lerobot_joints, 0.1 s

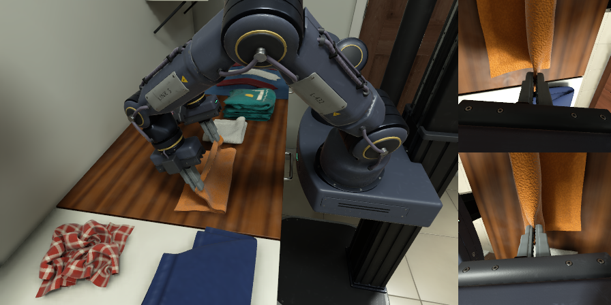R joints -5 71 48 74 -45 87 -28, 426 60 886, -37 0 -93, 93 1 -37, 3. L joints 19 39 18 94 -32 75 -72, 417 264 883, -38 -1 -93, -93 0 38, 4. Torso joints 502. Base. Camera 229 719 1349, 18 -78 -61, -98 -21 -3
{"right_j1.pos": -4.6, "right_j2.pos": 71.0, "right_j3.pos": 48.0, "right_j4.pos": 74.1, "right_j5.pos": -45.3, "right_j6.pos": 86.7, "right_j7.pos": -28.2, "right_grip.pos": 3, "left_j1.pos": 18.8, "left_j2.pos": 39.5, "left_j3.pos": 18.4, "left_j4.pos": 93.9, "left_j5.pos": -31.9, "left_j6.pos": 74.6, "left_j7.pos": -72.2, "left_grip.pos": 4, "t1.pos": 502.5, "forward.pos": 0.0, "left.pos": 0.0, "turn_left.pos": 0.0}

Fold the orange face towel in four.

{"right_j1.pos": -5.2, "right_j2.pos": 76.3, "right_j3.pos": 46.9, "right_j4.pos": 65.5, "right_j5.pos": -43.8, "right_j6.pos": 90.9, "right_j7.pos": -33.0, "right_grip.pos": 2, "left_j1.pos": 17.9, "left_j2.pos": 46.3, "left_j3.pos": 16.9, "left_j4.pos": 86.2, "left_j5.pos": -31.9, "left_j6.pos": 80.2, "left_j7.pos": -73.5, "left_grip.pos": 3, "t1.pos": 502.5, "forward.pos": -0.1, "left.pos": 0.0, "turn_left.pos": 0.0}
